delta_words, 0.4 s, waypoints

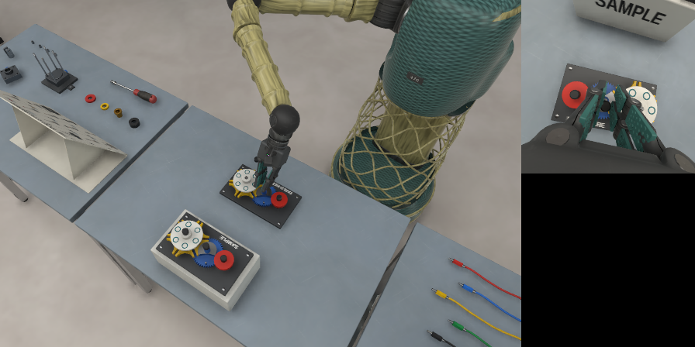R 7 1070 654, -26 90 -36, -81 1 59, 16. Camera 1173, 0 84 54, 100 0 0

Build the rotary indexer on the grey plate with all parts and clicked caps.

R left 4 down 9 near 6 ccw 1 close 16
